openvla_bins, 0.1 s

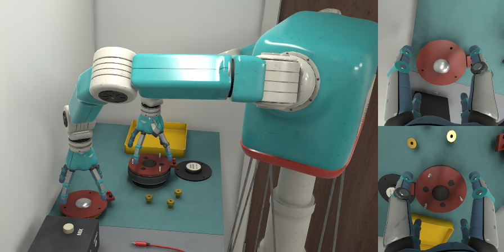R -121 76 1419, -6 90 44, -87 -26 42, 126, tips 0 -73 123, 73 0 123, 0 72 123, -73 0 123. L -292 169 1264, -6 90 44, 48 -36 80, 126, tips 0 73 123, 73 0 123, 0 -73 123, -73 0 123. Base. Camera 801, 7 -90 -44

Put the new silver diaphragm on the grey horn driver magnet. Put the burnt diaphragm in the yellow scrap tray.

128 132 130 128 128 128 255 128 128 128 128 128 128 128 128 128 128 128 128 128 133 130 128 128 128 255 128 128 128 128 128 128 128 128 128 128 128 128 128 128 128
